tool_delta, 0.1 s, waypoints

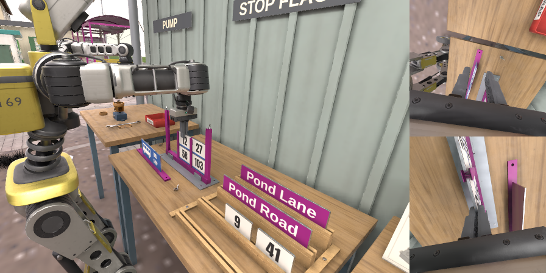R -84 330 904, 0 100 0, -80 0 -60, 3. L -373 191 1087, 0 100 0, 80 0 60, 30. Base. Camera 493, 1 35 94, 100 -3 0

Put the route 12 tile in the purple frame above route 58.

R500500500501499500497 L500500500 B500500500
